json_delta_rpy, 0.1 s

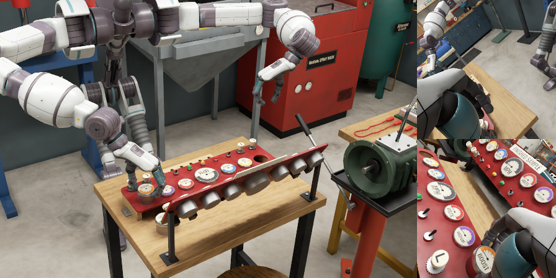R 794 -184 914, 2 0 -100, 73 68 1, 50, tips 21 24 153, 34 94 154, 9 94 154. L 619 390 1032, 0 -1 -100, 17 99 -1, 30, tips 21 -32 153, 34 -83 155, 9 -83 154. Base. Camera 1916 -585 1806, -75 42 -51, 47 88 3

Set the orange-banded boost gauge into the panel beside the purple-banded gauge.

{"right": {"position": {"x": 0.3, "y": -0.1, "z": -2.7}, "grip": 0.29}}
